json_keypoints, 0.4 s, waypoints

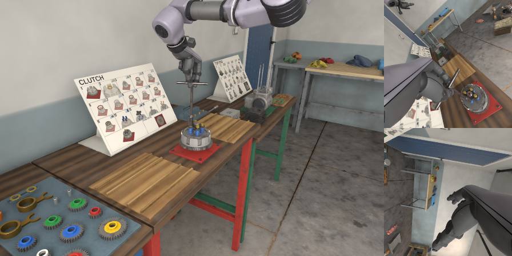R 642 -365 508, -59 -67 -45, 68 -71 16, 96, tips 15 -12 123, 26 105 124, 5 106 125, -16 106 122, -40 102 103. L 439 463 263, -1 0 -100, -24 97 0, 0, tips 15 -39 124, 21 -58 126, 5 -50 124, -12 -43 56, -28 -40 51. Base. Camera -246 1052 492, 69 -60 -40, -65 -76 2
{"right": {"points": [713.3, -284.5, 561.3, 602.8, -324.0, 498.1, 682.1, -406.4, 517.2], "thumb": [15.0, -12.1, 123.1], "index": [25.9, 105.4, 124.4], "middle": [5.0, 106.3, 125.3], "ring": [-16.1, 106.2, 121.7], "little": [-39.7, 102.0, 103.2]}, "left": {"points": [440.3, 462.4, 382.9, 437.1, 472.3, 262.9, 441.9, 452.9, 262.9], "thumb": [14.6, -39.0, 123.5], "index": [21.4, -58.0, 126.0], "middle": [5.0, -49.6, 123.8], "ring": [-11.8, -43.1, 56.0], "little": [-27.7, -40.1, 51.0]}, "base": [0.0, 0.0, 0.000]}

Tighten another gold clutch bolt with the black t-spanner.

{"right": {"points": [714.0, -284.2, 561.5, 603.1, -323.7, 499.0, 683.1, -405.8, 516.6], "thumb": [15.0, -12.0, 123.1]}, "left": {"points": [440.4, 463.0, 383.0, 437.4, 472.9, 263.0, 441.9, 453.4, 262.9], "thumb": [13.8, -65.4, 110.5], "index": [19.4, -36.0, 116.0], "middle": [5.0, -42.8, 119.9], "ring": [-11.6, -42.4, 55.8], "little": [-27.5, -40.2, 50.9]}, "base": [0.2, 0.0, 0.000]}
